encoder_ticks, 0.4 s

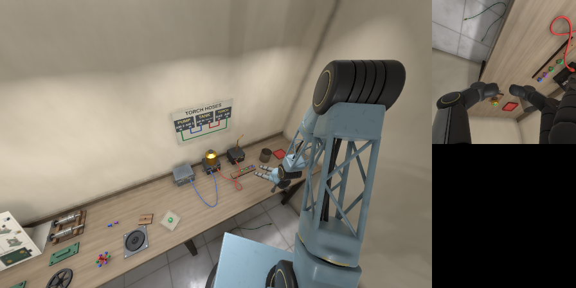R joints -5 37 -7 135 -21 -12 -43, 595 -14 966, 33 -1 -94, 41 90 14, 19, tips 0 -22 158, 30 125 157, 0 20 160, -30 125 157. Torso joints 660. Base. Head 15 45. Camera 19 225 1814, 68 19 -71, 27 -96 0
1991,2465,1964,3584,1810,1914,1559,19,0,-22,158,30,125,157,0,20,160,-30,125,157,660,0,0,2048,2223,2559

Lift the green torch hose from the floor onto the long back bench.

1994,2465,1965,3585,1808,1913,1559,19,0,-23,157,30,125,157,0,20,160,-30,125,157,660,0,0,1903,2223,2559
